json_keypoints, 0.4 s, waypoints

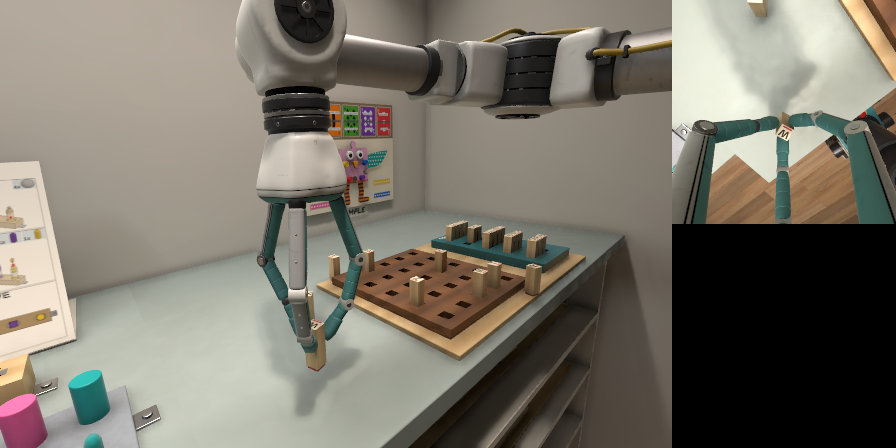R 451 163 72, 0 0 -100, -92 -38 0, 14, tips 0 -13 198, 13 6 200, -12 5 199. Base. Camera 183 303 258, 81 -53 -23, -56 -83 -5
{"arm": {"points": [450.3, 162.9, 191.9, 466.4, 169.2, 71.9, 434.6, 156.0, 71.9], "thumb": [0.0, -13.4, 198.4], "index": [13.4, 5.7, 199.5], "middle": [-11.9, 5.0, 199.3]}, "base": [0.0, 0.0, 0.000]}

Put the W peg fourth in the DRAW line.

{"arm": {"points": [455.6, 71.9, 243.5, 466.1, 72.9, 123.5, 445.6, 70.8, 123.4], "thumb": [0.0, -13.4, 198.3], "index": [7.6, 4.3, 198.1], "middle": [-6.0, 3.8, 197.7]}, "base": [0.1, 0.1, 0.000]}
